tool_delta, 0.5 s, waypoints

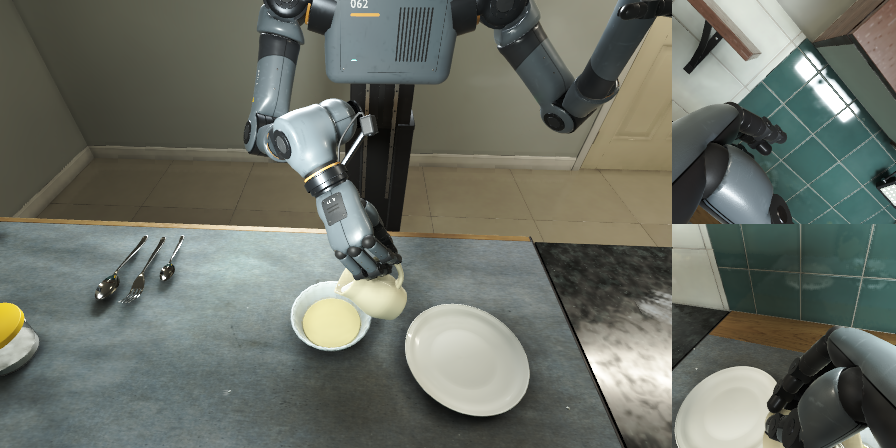R 76 424 388, 62 79 3, -4 7 -100, 2, tips 17 35 123, 24 51 123, 6 55 124, -14 58 121. L 366 121 440, -94 7 -35, -35 0 94, 96, tips 17 13 122, 29 -106 124, 6 -107 125, -18 -107 121. Camera 608, -1 68 74, 100 1 0

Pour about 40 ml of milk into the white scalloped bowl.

R502504500504506503498t500513496i500497499m500488493r500500500 L500501500
